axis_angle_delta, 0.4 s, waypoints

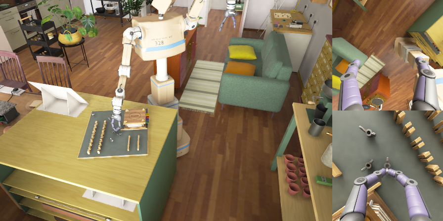R 407 -610 34, 14 -27 -95, -88 -47 0, 0, tips 0 -9 145, 0 6 146. L 339 424 615, 0 0 -100, 0 -100 0, 126, tips 0 75 146, 0 -74 147. Base. Camera 1720 -840 1241, -69 35 -63, 46 89 -1

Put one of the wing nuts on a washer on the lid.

right position: 1.1 5.5 5.6; rotation: 0.00 0.00 1.00 22.9; gripper: 0.1; thumb: 0.0 0.7 -0.3; index: 0.0 -1.2 -0.5
left position: -0.1 0.0 0.0
base: 0.0 0.0 0.0
